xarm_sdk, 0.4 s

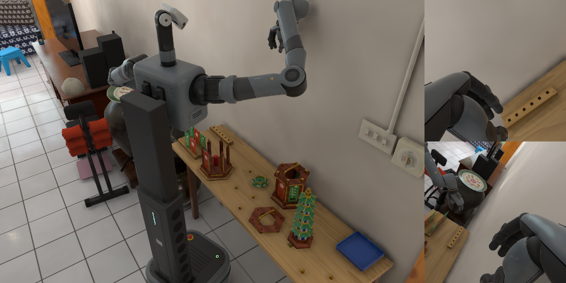R 520 -222 750, 1 -1 -100, 40 92 0, 38, tips 17 20 123, 26 74 125, 6 74 124, -13 40 67. L 503 286 265, 5 -1 -100, -95 31 -5, 20, tips 16 -28 124, 25 -65 125, 6 -65 124, -13 -40 66. Base. Camera -812 -993 1345, 60 54 -59, 65 -76 -4
right.set_servo_cartesian([519.8, -221.5, 750.4, -179.8, 0.5, 156.3])
right.set_gripper_position(336)
right.move_thumb(17.1, 19.6, 123.2)
right.move_index(26.0, 74.0, 124.5)
right.move_middle(5.6, 74.1, 124.1)
right.move_ring(-13.1, 40.2, 66.7)
left.set_servo_cartesian([502.9, 285.8, 264.8, -177.0, 0.2, -108.2])
left.set_gripper_position(180)
left.move_thumb(16.4, -28.4, 123.8)
left.move_index(25.1, -65.0, 125.1)
left.move_middle(5.6, -65.4, 124.2)
left.move_ring(-13.1, -40.1, 66.4)
base.move(0.0, 0.0, 0.0)

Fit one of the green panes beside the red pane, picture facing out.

right.set_servo_cartesian([519.6, -221.8, 750.3, -179.8, 0.5, 156.3])
right.set_gripper_position(339)
right.move_thumb(17.3, 20.0, 123.2)
right.move_index(26.5, 74.2, 124.5)
right.move_middle(5.6, 73.3, 124.1)
right.move_ring(-13.3, 40.0, 66.2)
left.set_servo_cartesian([476.7, 332.8, 209.0, -177.5, 0.2, -108.2])
left.set_gripper_position(181)
left.move_thumb(16.4, -28.2, 123.8)
left.move_index(25.4, -65.8, 125.1)
left.move_ring(-13.4, -40.7, 65.7)
base.move(-0.1, 0.0, 0.0)
